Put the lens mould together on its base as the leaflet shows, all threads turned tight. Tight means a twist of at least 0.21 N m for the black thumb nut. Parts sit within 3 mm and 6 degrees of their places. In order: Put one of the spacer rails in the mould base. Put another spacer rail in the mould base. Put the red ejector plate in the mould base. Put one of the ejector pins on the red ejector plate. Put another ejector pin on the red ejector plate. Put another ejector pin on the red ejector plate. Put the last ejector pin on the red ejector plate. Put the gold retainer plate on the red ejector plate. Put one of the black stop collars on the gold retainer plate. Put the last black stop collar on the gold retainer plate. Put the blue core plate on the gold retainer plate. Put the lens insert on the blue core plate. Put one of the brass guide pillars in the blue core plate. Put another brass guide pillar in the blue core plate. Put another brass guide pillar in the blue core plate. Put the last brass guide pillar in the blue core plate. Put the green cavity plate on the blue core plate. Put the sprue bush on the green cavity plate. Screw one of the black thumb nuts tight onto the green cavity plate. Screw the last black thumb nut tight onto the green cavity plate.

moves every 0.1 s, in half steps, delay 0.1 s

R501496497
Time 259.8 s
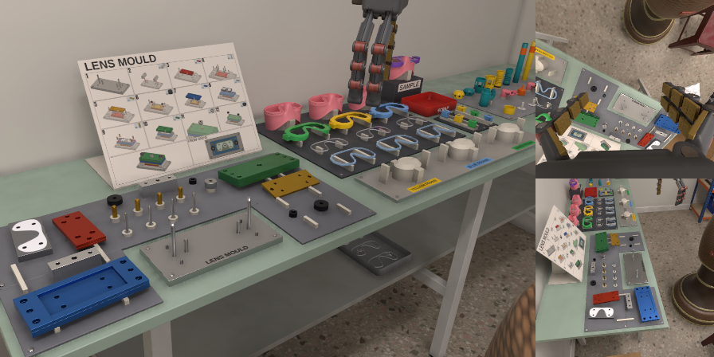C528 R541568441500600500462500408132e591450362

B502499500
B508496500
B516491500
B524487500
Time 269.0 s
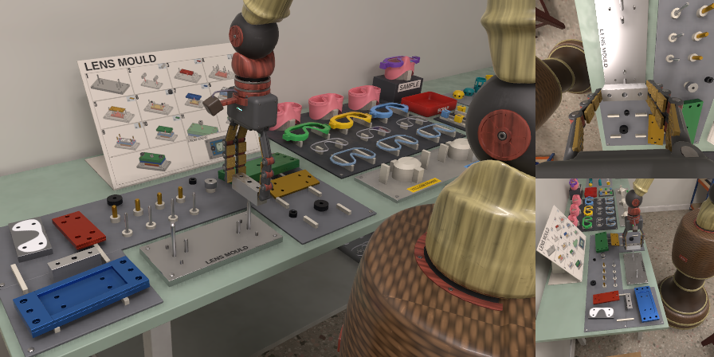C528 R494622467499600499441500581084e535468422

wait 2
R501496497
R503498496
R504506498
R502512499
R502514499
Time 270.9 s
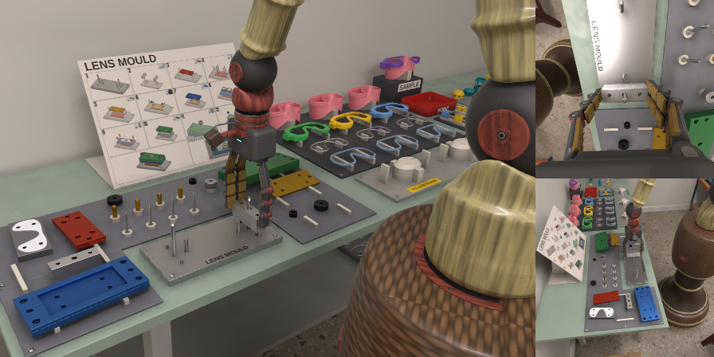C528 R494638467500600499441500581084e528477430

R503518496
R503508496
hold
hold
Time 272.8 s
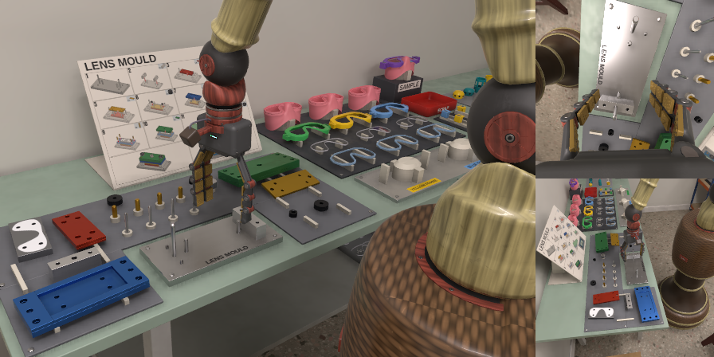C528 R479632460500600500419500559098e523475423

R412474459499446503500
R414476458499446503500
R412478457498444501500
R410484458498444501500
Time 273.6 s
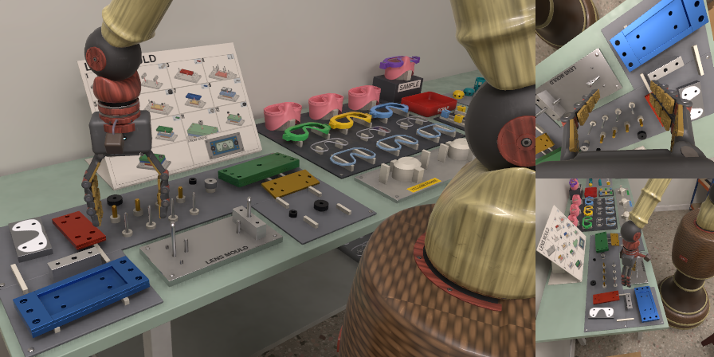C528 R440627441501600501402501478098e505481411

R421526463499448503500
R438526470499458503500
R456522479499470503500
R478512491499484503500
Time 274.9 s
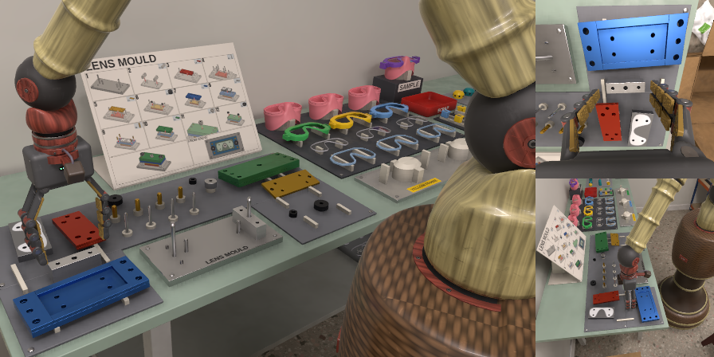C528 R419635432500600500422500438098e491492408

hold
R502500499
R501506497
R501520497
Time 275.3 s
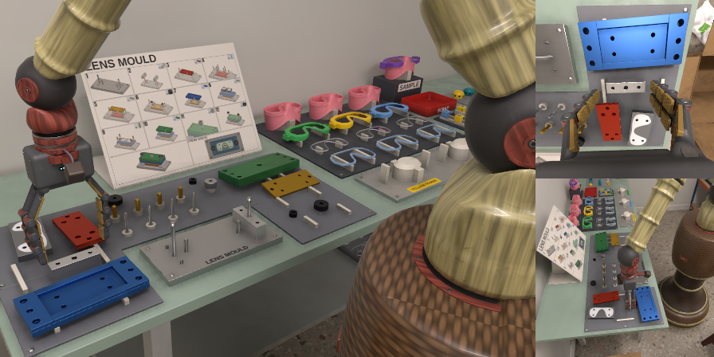C528 R419636432500600500422500438098e491493408

R502530499
R503532501
R501526502
R503514501
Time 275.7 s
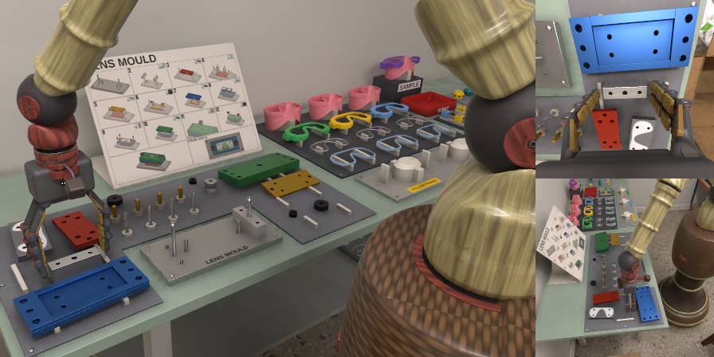C528 R419642431500600500422500438098e489497408

R504502500
hold
R503496501500500500471
hold
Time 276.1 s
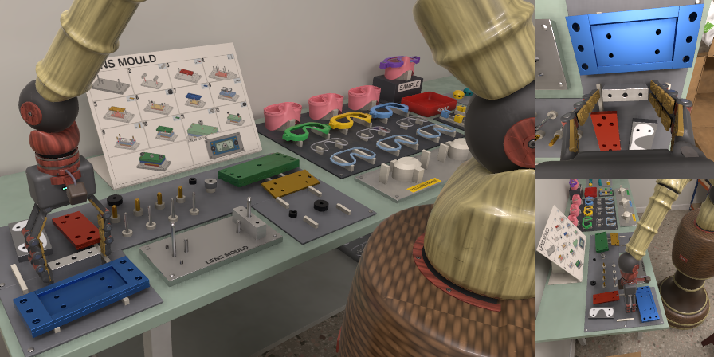C528 R419644431500600500422500438098e488498409

hold
hold
hold
hold
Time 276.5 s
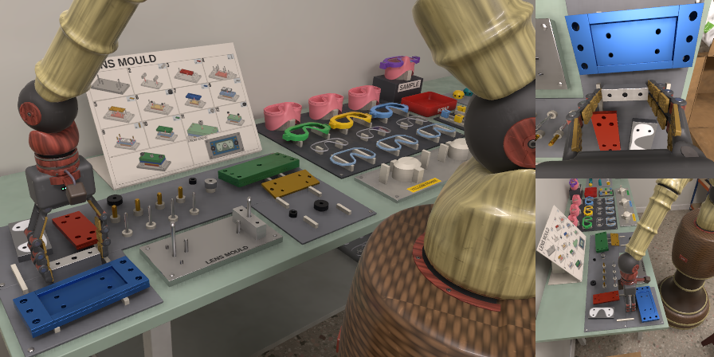C528 R419644431500600500422500438085e488498409

hold
hold
hold
hold
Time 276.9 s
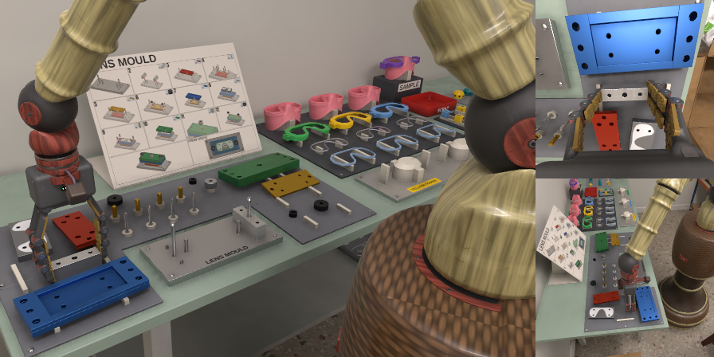C528 R419644431500600500422500438084e488498409

hold
hold
R513472503501490502500
R525448505501474502500
R546440513500450500500
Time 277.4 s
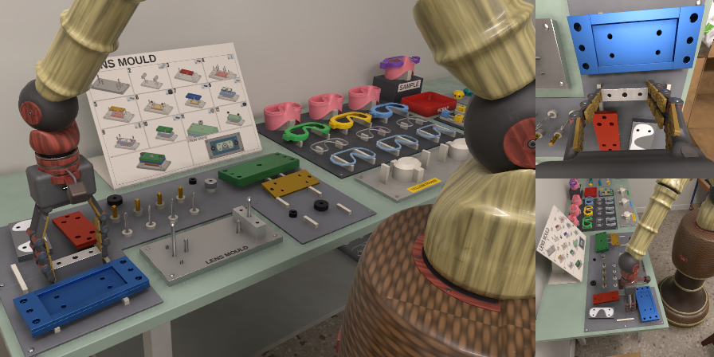C528 R420643431500600501423500436084e489496408

R570450519499430498500
R578456522499420498500
R578458522499418498500
R577460520499416498500
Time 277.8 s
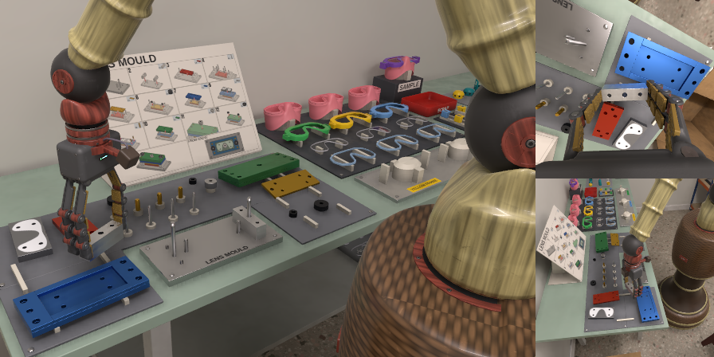C528 R435630435499600500469500405084e503482409

R578462522502416499500
R580460521502418499500
R580464521501420497500
R567484518501434497500
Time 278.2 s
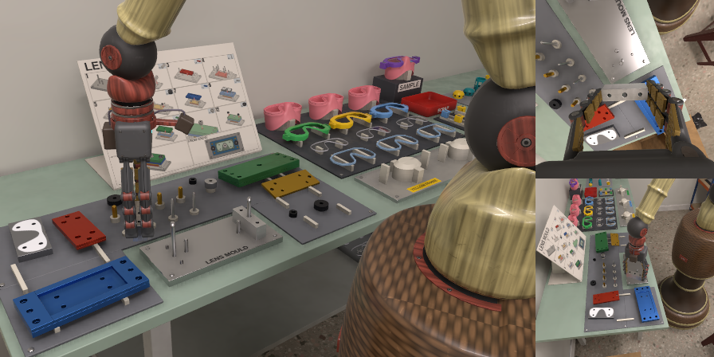C528 R450624439498600501524501403084e513475409

R551502513499450498500
R528506506499472498500
hold
R503496501
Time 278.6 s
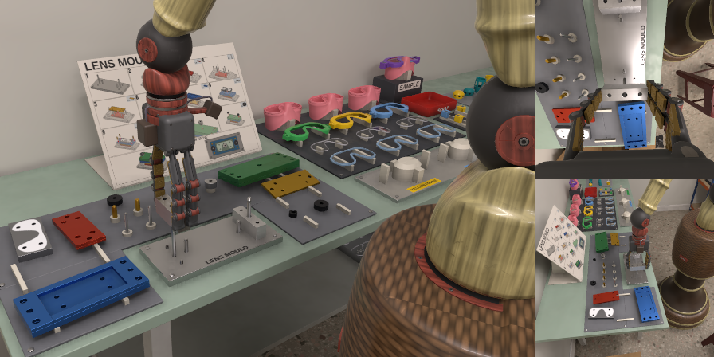C528 R461623442499600500559501419084e518472410

hold
hold
hold
hold
hold
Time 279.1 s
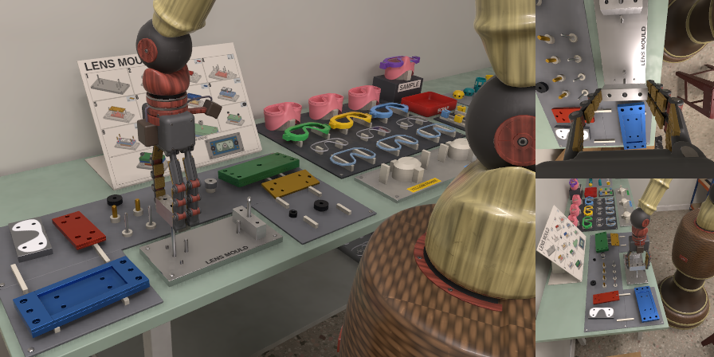C528 R461623442499600500559501419084e519472410

hold
R500504500
R500512500
R502514499
R503510501
hold
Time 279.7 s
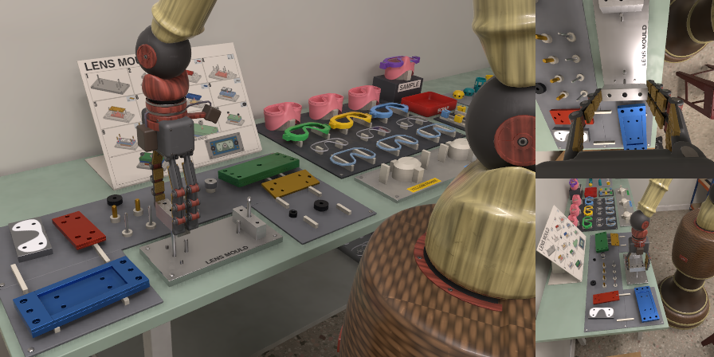C528 R460626442500600500559501419084e517473411

hold
R502496499
hold
hold
R503496501500498500500
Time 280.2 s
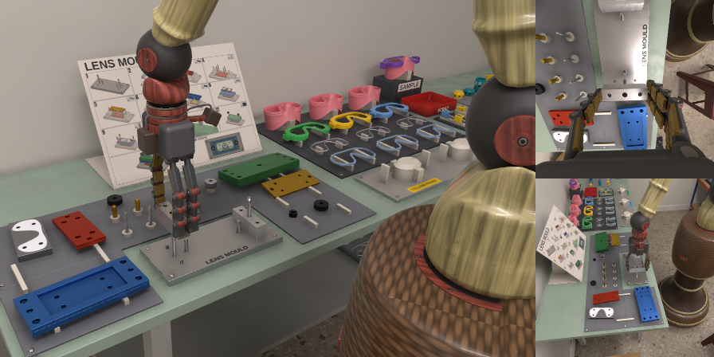C528 R460626442499600500559501419084e517474411

R503506501
R502524499
R502538499
R502540499
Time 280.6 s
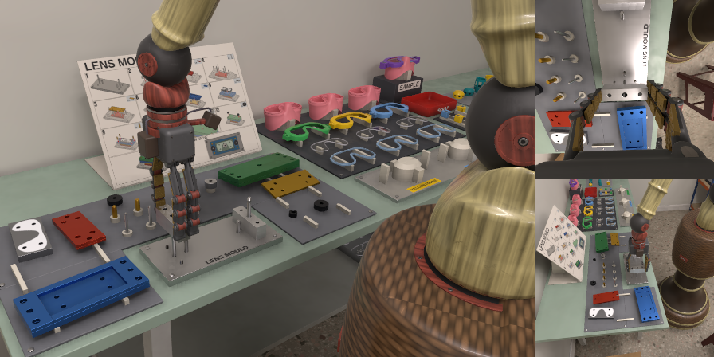C528 R461629442500600500560500420084e515475412

R503538501
R503532501
R504526498
R502520499
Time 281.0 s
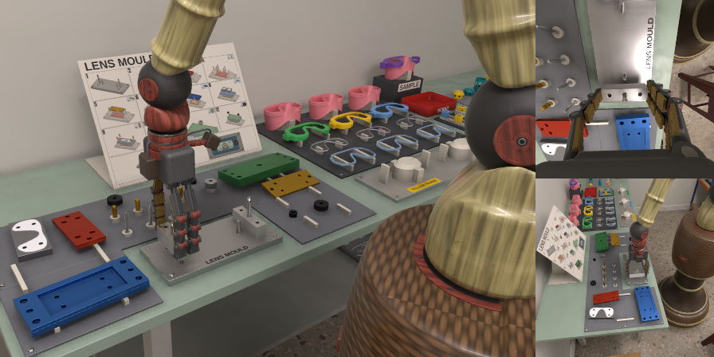C528 R460638442500600500560500420084e510481415

R503512501
R503504501
hold
hold
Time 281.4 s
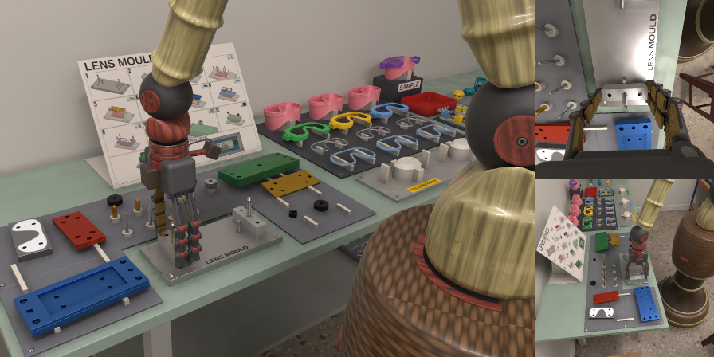C528 R460642442499600501560501420084e509483416

R502498499500500500514
hold
hold
hold
hold
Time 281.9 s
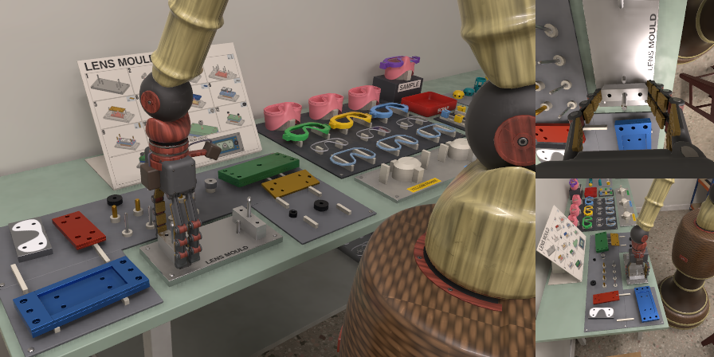C528 R461642442499600501560501420092e508483416

hold
hold
hold
R503470501
R499440503500496500470
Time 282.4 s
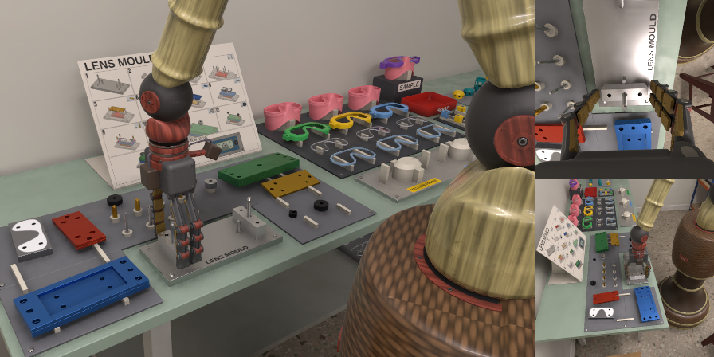C528 R460642442499600501560501420098e508483416

R489422505499478498500
R478422509497456499500
R454438516496442497500
R435458526496436497500
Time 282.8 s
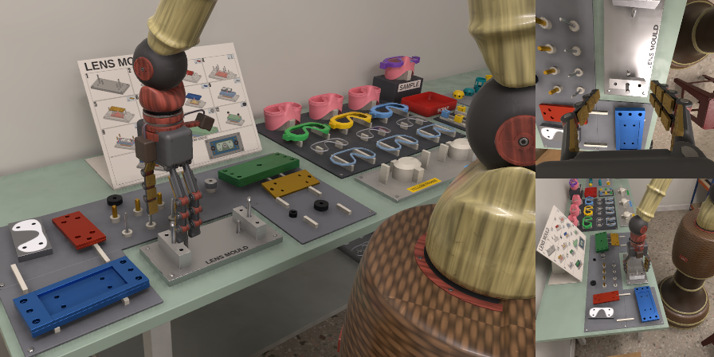C528 R458628443500600500573500431098e514475413

R423486529496434497500
R421506530496434500500
R423518529496436502500
R425520528496436502500
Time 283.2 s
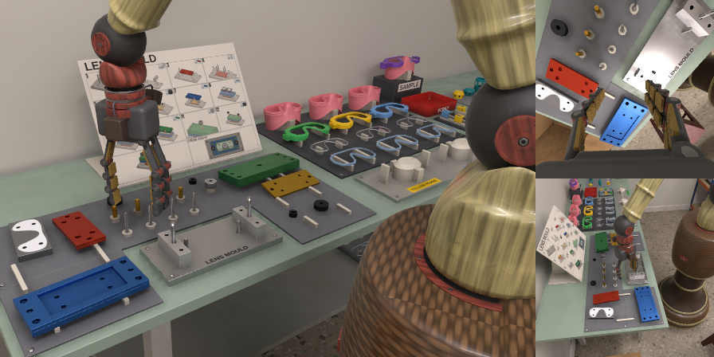C528 R442624449503600497597497474075e506481416

R427522528495434503500
R425524528495434503500
R426528530495436503500
R429532528496438504500
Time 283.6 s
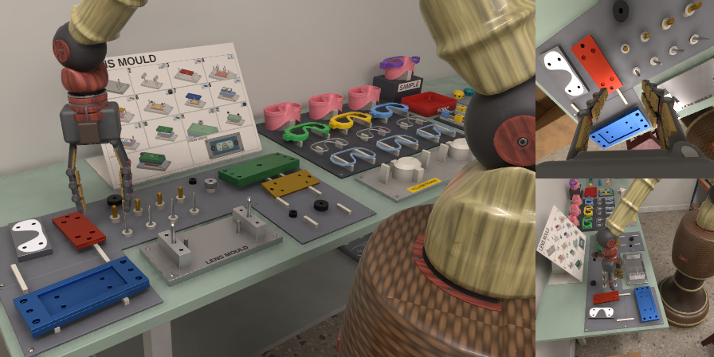C528 R425629456504600495597497524068e495494421

R442532522496446504500
R461528515497460504500
R481516507499478503500
hold
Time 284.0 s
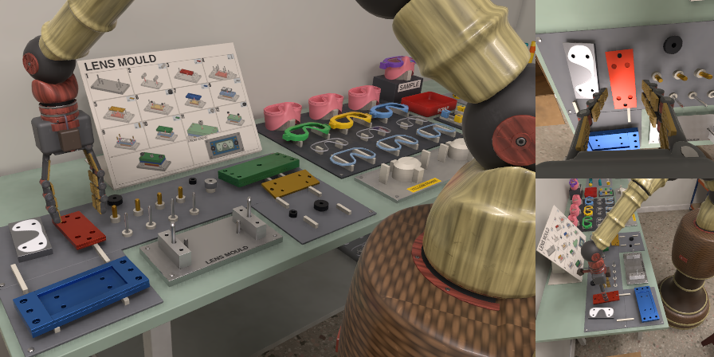C528 R411636461506600493580499560068e486508425

hold
R503496501
R501500502
R501514502498500501500
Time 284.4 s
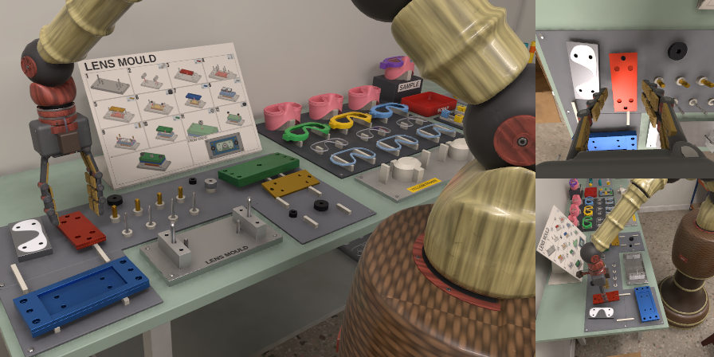C528 R411637461505600494578500562068e485509425

R503528501
R503530501
R502522499
R504510498
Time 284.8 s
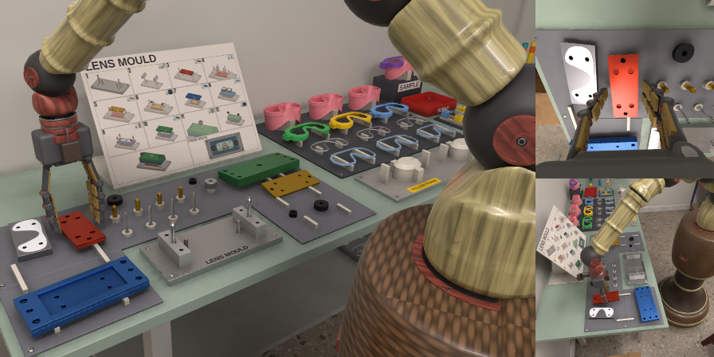C528 R411643461505600493578501562068e484513427

hold
hold
R503496501500500500473
hold
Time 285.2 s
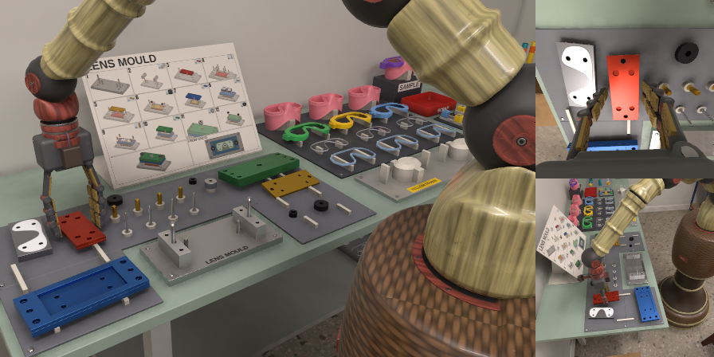C528 R411644461505600493578501562068e484513427

hold
hold
R502496499
hold
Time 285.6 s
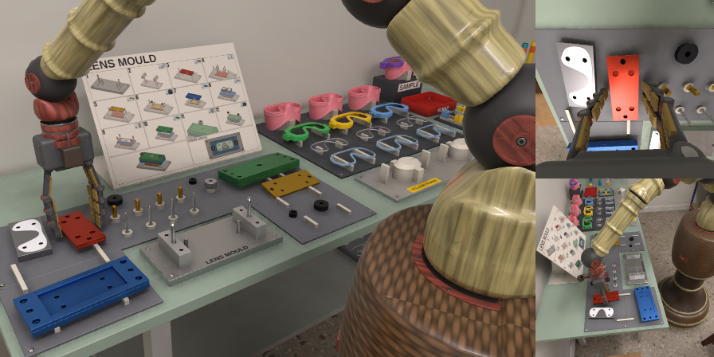C528 R411644461505600493578501562066e484514427

hold
hold
hold
hold
